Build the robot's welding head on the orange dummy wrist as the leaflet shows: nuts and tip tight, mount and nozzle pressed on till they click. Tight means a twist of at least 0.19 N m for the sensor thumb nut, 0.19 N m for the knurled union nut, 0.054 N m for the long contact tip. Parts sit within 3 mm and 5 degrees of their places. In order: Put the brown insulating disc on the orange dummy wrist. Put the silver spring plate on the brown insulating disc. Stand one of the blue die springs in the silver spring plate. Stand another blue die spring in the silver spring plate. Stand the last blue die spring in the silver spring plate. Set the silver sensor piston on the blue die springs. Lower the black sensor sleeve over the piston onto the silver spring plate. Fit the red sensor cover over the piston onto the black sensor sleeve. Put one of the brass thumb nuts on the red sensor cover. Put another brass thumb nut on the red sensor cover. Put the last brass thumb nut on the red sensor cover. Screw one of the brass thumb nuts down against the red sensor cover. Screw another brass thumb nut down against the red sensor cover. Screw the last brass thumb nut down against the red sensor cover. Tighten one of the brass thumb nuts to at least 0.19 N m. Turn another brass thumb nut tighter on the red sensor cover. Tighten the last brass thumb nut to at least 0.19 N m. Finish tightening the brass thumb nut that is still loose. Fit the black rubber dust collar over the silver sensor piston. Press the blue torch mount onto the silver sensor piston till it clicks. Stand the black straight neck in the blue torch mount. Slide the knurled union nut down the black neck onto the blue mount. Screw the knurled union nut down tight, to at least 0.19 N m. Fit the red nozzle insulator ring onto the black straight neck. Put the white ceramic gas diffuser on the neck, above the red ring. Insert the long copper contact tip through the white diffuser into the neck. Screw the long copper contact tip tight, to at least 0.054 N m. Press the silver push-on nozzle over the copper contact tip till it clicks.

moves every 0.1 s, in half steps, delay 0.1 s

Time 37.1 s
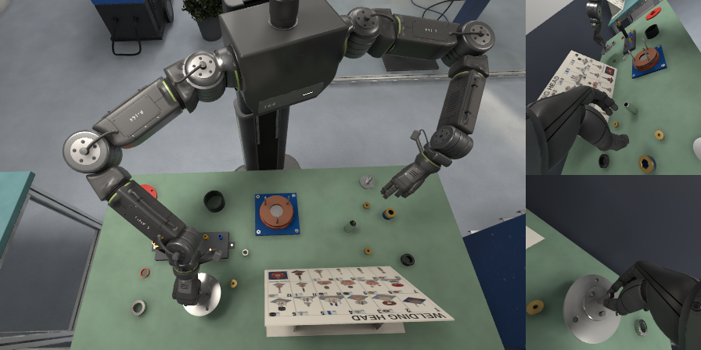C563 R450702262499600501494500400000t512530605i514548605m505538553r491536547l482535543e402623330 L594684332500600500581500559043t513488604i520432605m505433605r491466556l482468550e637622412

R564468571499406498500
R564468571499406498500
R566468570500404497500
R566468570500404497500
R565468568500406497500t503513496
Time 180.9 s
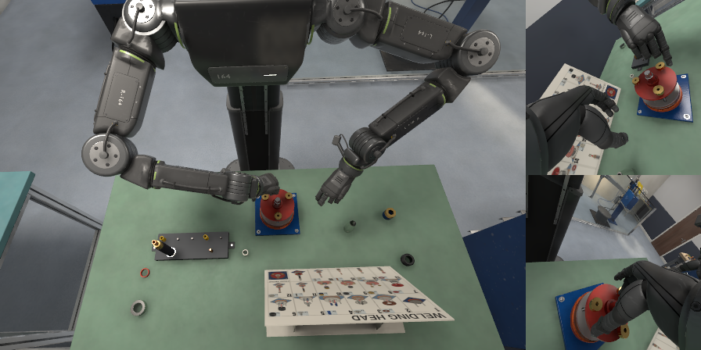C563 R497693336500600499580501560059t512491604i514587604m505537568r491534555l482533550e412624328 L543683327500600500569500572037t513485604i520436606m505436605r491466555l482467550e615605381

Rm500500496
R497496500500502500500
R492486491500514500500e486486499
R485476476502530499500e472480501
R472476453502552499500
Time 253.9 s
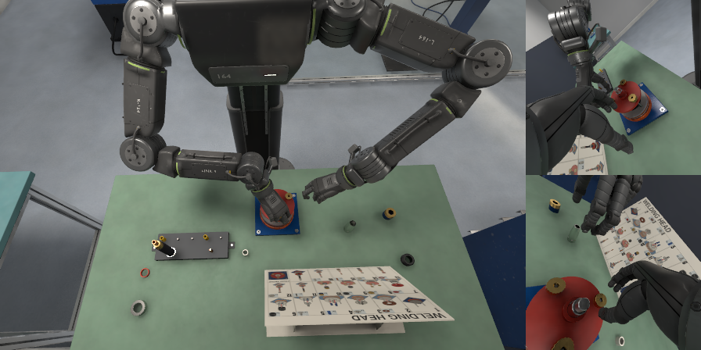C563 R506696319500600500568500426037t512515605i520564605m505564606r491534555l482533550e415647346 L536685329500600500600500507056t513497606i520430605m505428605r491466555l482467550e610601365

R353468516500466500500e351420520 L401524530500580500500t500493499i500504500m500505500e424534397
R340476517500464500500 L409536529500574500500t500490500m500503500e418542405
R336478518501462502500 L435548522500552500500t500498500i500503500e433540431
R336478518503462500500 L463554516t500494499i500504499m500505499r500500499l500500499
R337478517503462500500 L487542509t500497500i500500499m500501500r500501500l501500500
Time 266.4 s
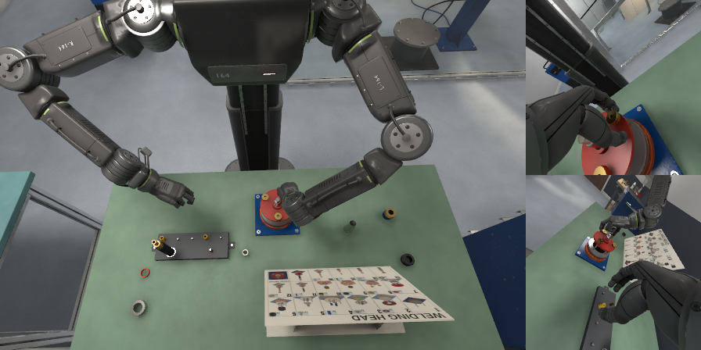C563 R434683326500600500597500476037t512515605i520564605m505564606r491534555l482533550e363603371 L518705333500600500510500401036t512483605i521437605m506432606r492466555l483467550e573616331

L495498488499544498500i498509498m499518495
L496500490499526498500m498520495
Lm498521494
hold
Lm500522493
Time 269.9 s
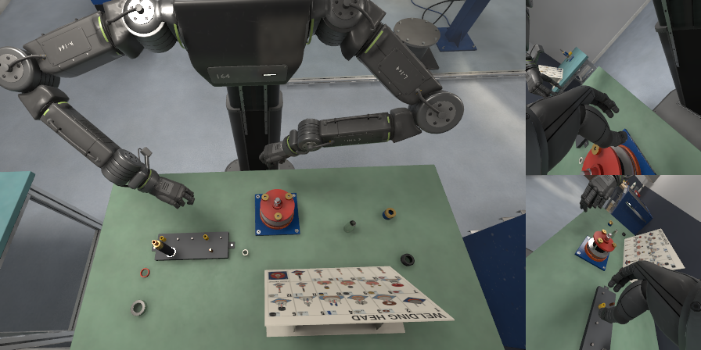C563 R434683326500600500597500476037t512515605i520564605m505564606r491534555l482533550e363603371 L504689361500600501600500494033t512483605i520438606m505438605r492466555l483467550e598621355

L483496441496404501500
L482496433496404501500
L484496429497402500500
L484496429497402500500
L484496429497404500500e441568511
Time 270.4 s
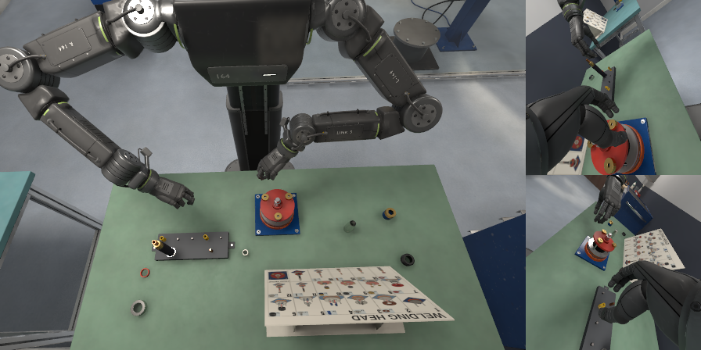C563 R434683326500600500597500476037t512515605i520564605m505564606r491534555l482533550e363603371 L501689349500600501583499556033t512483605i520438606m505438605r492466555l483467550e596634365

L485498439497418500500e442560503
L489500454497436500500e450546501
L492504467497454500500
L495504476497464500500
L489502478496470501500e460540518
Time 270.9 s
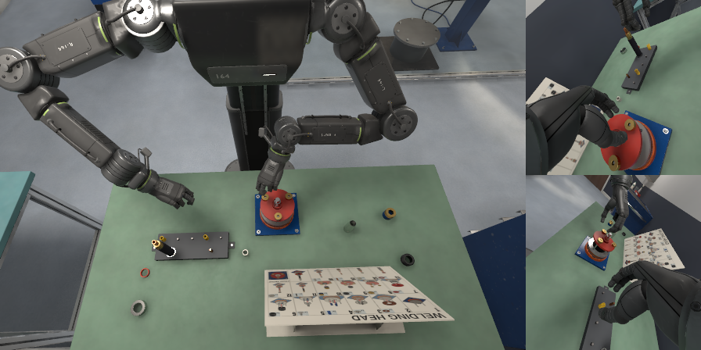C563 R434683325500600500597500476037t512515605i520564605m505564606r491534555l482533550e363603371 L498689338500600501548500588033t512483605i520438606m505438605r492466555l483467550e586645367

L484500479497472503500e436578595
L494520484500476500500e431584631
L506546492500482497500e447564620
L511554498
L508540501
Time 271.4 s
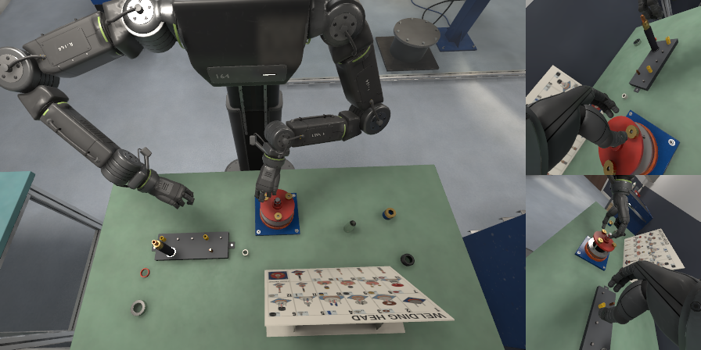C563 R434683326500600500597500476037t512515605i520564605m505564606r491534555l482533550e363603371 L496692335499600500533500594033t512483605i520438606m505438605r492466555l483467550e576657381

L506520500499498498500
hold
hold
hold
L501502504
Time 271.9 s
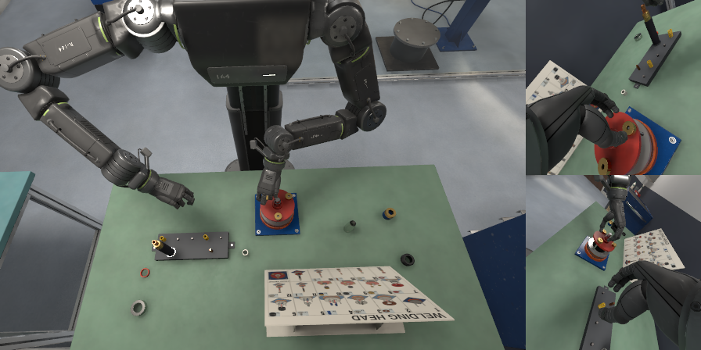C563 R434683325500600500597500476037t512515605i520564605m505564606r491534555l482533550e363603371 L497696334500600500532500595033t512483605i520438606m505438605r492466555l483467550e575658386

L501520504
L501540504500498503500
L501550504
L504548507
L507534520
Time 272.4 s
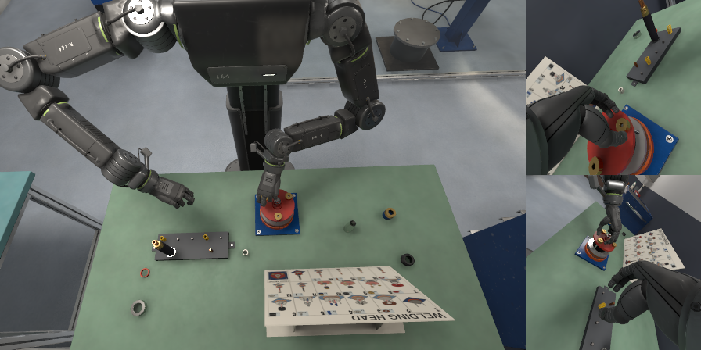C563 R434683325500600500597500476037t512515605i520564605m505564606r491534555l482533550e363603371 L497702335499600500531500595033t512483605i520438606m505438605r492466555l483467550e575659387

L512518532500502500500
L512508532500514500500
L510502521500530500500
L507502515500552500500i500504499
L508502509500570500500i500506499m500507499e560452440
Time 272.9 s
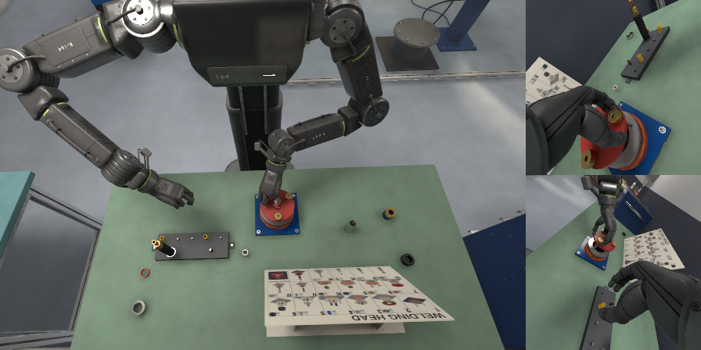C563 R434683325500600500597500476037t512515605i520564605m505564606r491534555l482533550e363603371 L498705338499600499540501592038t512483605i520433606m505432606r492466555l483467550e578657390

L511502506500582500500i500508499m501508498
L514502504500588500500m501510498
L516500500503590500500i499508499m501511498
L516500497503590500500m501513498
L516500497503590500500i499507499m501514497
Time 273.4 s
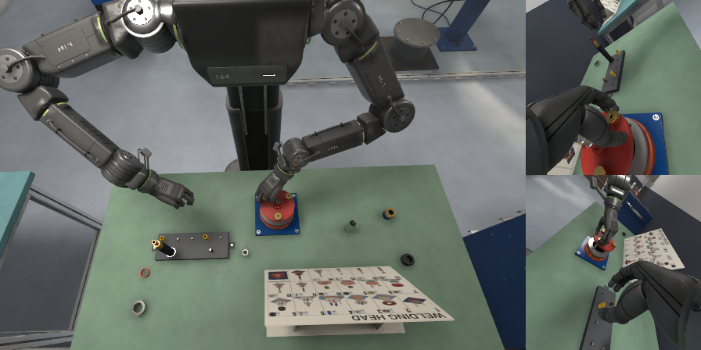C563 R434683325500600500597500476037t512515605i520564605m505564606r491534555l482533550e363603371 L499705338500600499583501556037t512483605i521436605m504432606r492466555l483467550e588647376

L517500496501586502500i499507499m501514497
L515498495501574502500i499507499m501515496
L515498495500558500500i499507499m501516496
L514498498502536499500m501516496
L513500502502520499500i498508499m501517496
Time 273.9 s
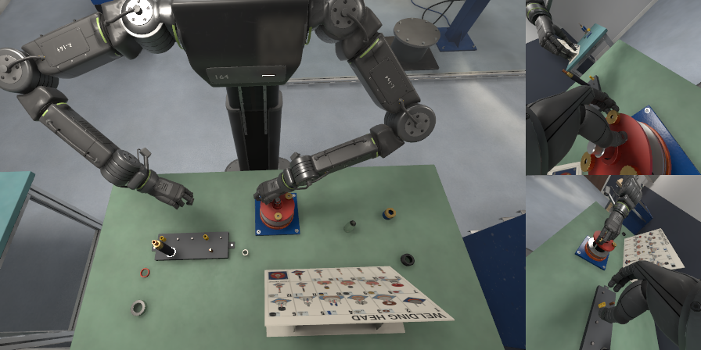C563 R433683325500600500597500476037t512515605i520564605m505564606r491534555l482533550e362603372 L500705336499600499600501509036t512483605i521436605m505433606r492466555l483467550e591635358

L511500504m501517495
R505498503500500500500 Li498509498m501518494
Li498510498m501519494
hold
L512500505i498510498m501520493
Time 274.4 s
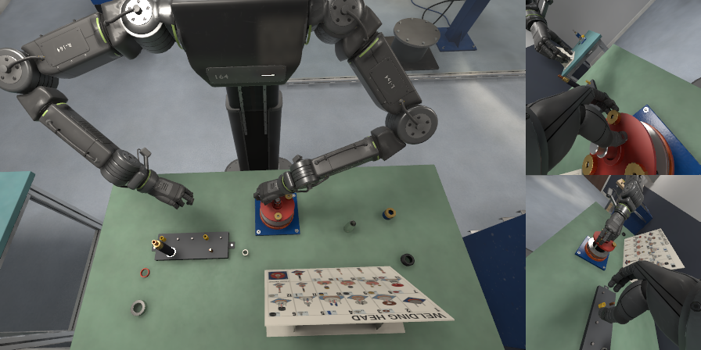C563 R433683325500600500597500476037t512515605i520564605m505564606r491534555l482533550e363603371 L500705336499600500600501503036t512483605i520436605m505434606r492466555l483467550e590633355

L510500505t500502500i498508499m501519494
L496500501i498508498m501519493
L482500497m500519493
L480500496
L487498498
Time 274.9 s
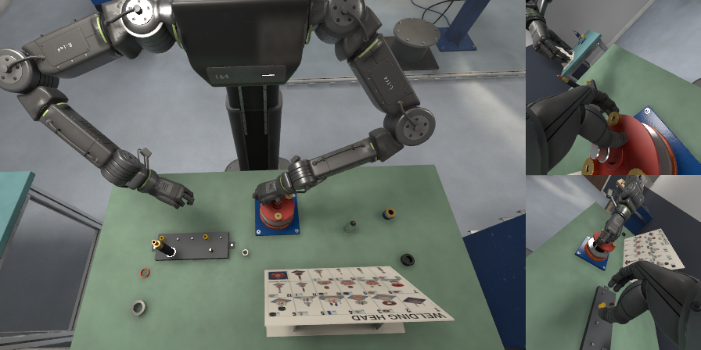C563 R434683325500600500597500476037t512515605i520564605m505564606r491534555l482533550e363603371 L498706335499600500600501503032t512485605i519441604m506441604r492466555l483467550e589634354

Li499501500
Li500499501m500507497
Li500498501m500504498
Li501495501m500502499
L503496503498498501500t500498500i501496501
L503496503500484500500m499501500
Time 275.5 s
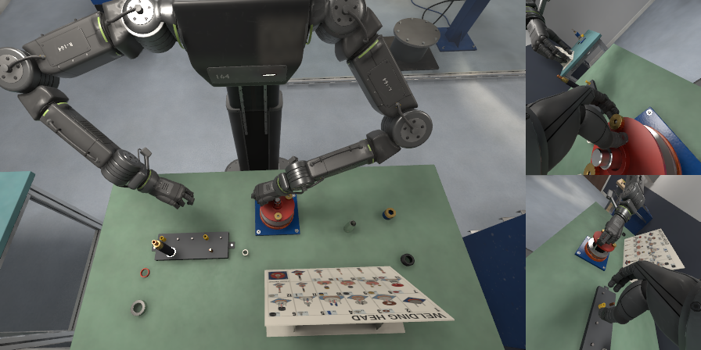C563 R434683325500600500597500476037t512515605i520564605m505564606r491534555l482533550e363603371 L497706335499600500600501503030t512485605i519441605m507445603r492466555l483467550e587635353

L501496502500464500500i501499500m499500500
L500498503500438500500m499499501
L501498502500414500500m499498501
L501498502500398500500m499496502
L503498500500388500500m500495501
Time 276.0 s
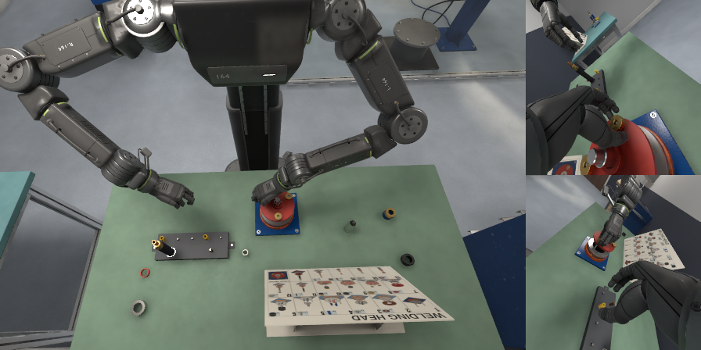C563 R434683326500600500597500476037t512515605i520564605m505564606r491534555l482533550e363603371 L497705335500600501595500530030t513483605i520438605m505444604r492466555l483467550e588640362

L503498500498384501500m500495501e457576606
L503498500497388500500
L503496500497404500500
L505498503497426500500
L507498518497452500500
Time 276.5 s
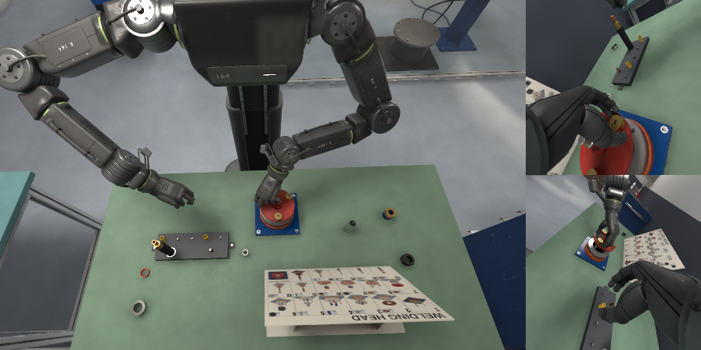C563 R434683326500600500597500476037t512515605i520564605m505564606r491534555l482533550e363603371 L497705335499600501551499586033t512483605i520438605m505438605r492466555l483467550e580654381

L512498532499476498500
L511500531499504498500
L508500522499526498500
L508502512500550500500i499504500m500504499
L508502509500568500500i499506500m500507499
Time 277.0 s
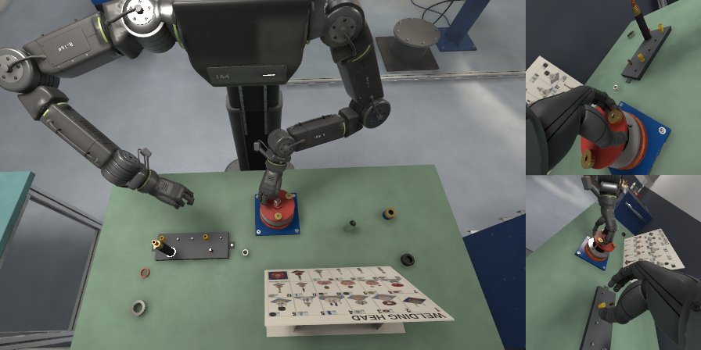C563 R434683325500600500597500476037t512515605i520564605m505564606r491534555l482533550e363603371 L498705338499600500538501593038t513483605i521433606m505432606r492466555l483467550e579657387

L511500506500582500500i499507500m501508499
L511500504501588502500i499508499m501509499e557432416
L513500502501592502500i499509499m502510498
L513500500501592502500i499510499m502511498
L514500498503592500500i499510499m502512498
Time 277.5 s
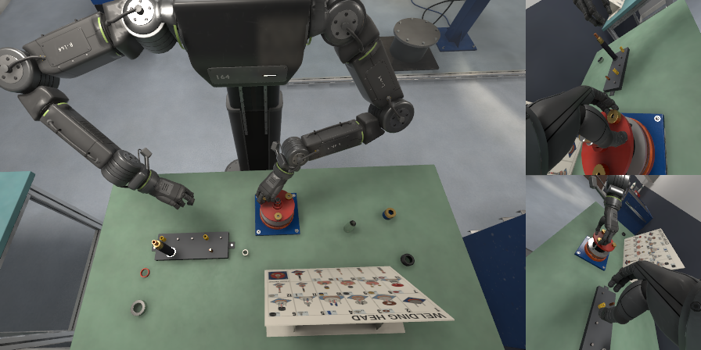C563 R434683325500600500597500476037t512515605i520564605m505564606r491534555l482533550e363603371 L499705338500600499579501561038t512483605i520434606m504432606r492466555l483467550e589646375

L514500498503588500500i499510498m502513497
L514500498501574502500i499510498m502513497
L514500498501558502500i499510498m502514497
L514498501500538500500i499510498m502514496
Li499511498m502514496
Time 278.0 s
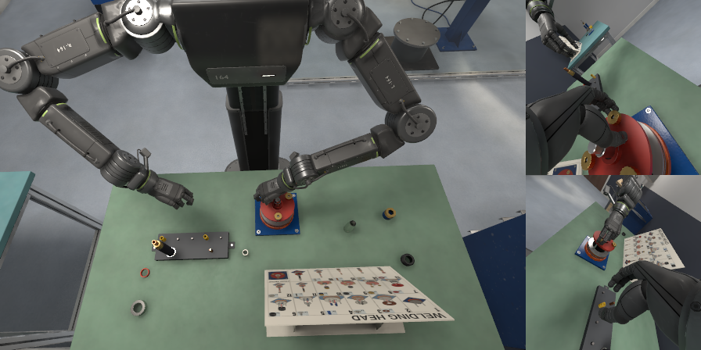C563 R433683325500600500597500476037t512515605i520564605m505564606r491534555l482533550e362603372 L500705336499600499599501511036t512483605i520435606m504434606r492466555l483467550e590634357

L512500508502510499500m502515496
Li498513498
Lm501516495
Li498514498
L510500505t500502500i498511498
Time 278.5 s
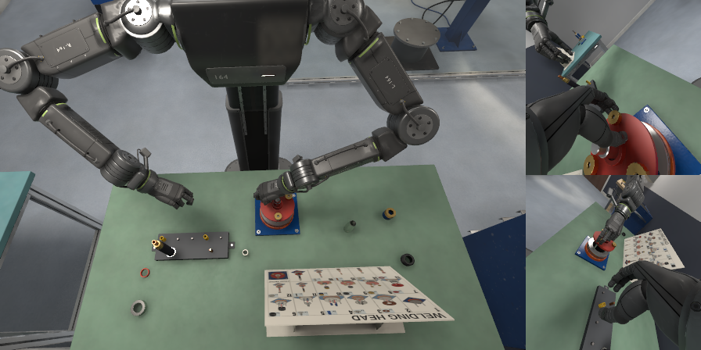C563 R433683325500600500597500476037t512515605i520564605m505564606r491534555l482533550e362603372 L500705336499600500600501503036t512483605i520436606m506434606r492466555l483467550e590632354

L496500498i499510497m500516494
L482500494m500516494
L482500494m500515494
Li498506499
Li499503500m500508497
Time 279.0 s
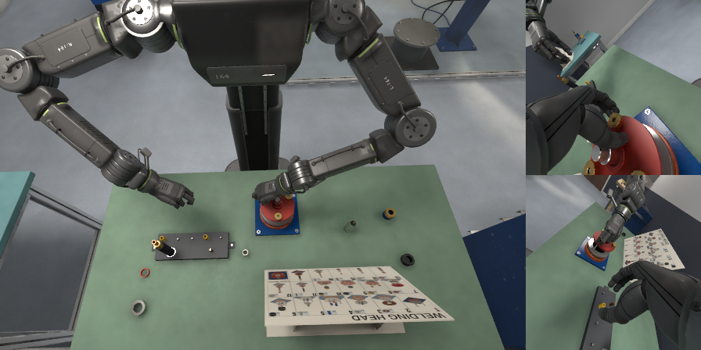C563 R434683326500600500597500476037t512515605i520564605m505564606r491534555l482533550e363603371 L498705335499600500600501502030t512485605i520443604m506442604r492466555l483467550e587633352

Li499500500m500505498
Li500498500m500503499
Li500496501m499501500
L501498502500498500500t500498500i501496501m500501500
L501500502500484500500i501496501m499500501
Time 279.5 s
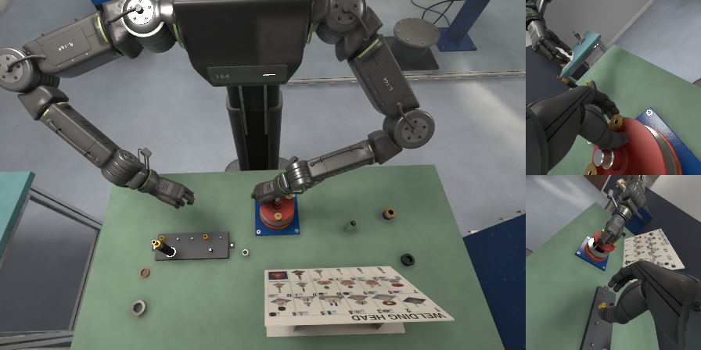C563 R434683326500600500597500476037t512515605i520564605m505564606r491534555l482533550e363603371 L497705335499600500600501502030t512485605i519441604m506444603r492466555l483467550e587633352

L501500502500464500500m499499501
L500500503500438500500m499498501
L500500503500414500500m499496501
L501500502500396500500m500495501
L503498500499386498500
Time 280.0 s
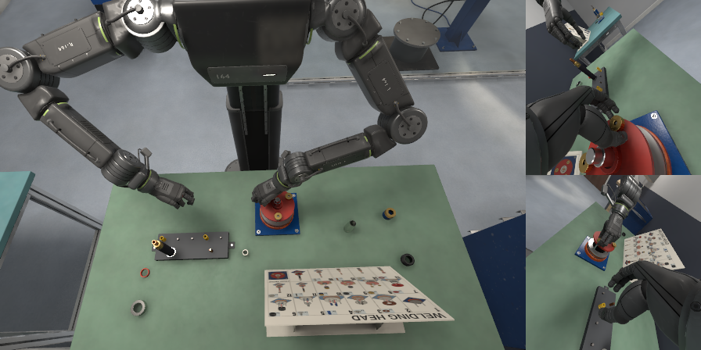C563 R434683325500600500597500476037t512515605i520564605m505564606r491534555l482533550e363603371 L497705335500600501594500535031t512483605i520439605m505441604r492466555l483467550e588639360

L504498499497384500500
L503498497497388500500e445574598
L504498499497404500500
L503498503497424500500
L507498518497452500500
